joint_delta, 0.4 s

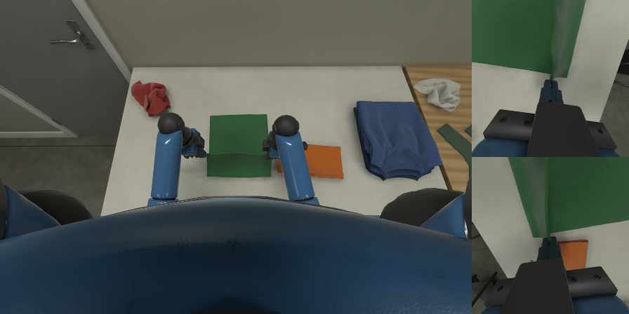R joints -12 -5 110 3 -106 -77, 390 -138 924, -2 5 -100, 100 -1 -2, 4. L joints -4 -5 111 16 -106 -81, 393 133 938, -3 -27 -96, -100 0 3, 2. Torso joints 800. Base. Head 0 69. Camera 86 0 1700, 36 0 -93, 0 -100 0

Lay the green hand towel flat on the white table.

R523600345516469482502 L501601338502476506498 B500500500
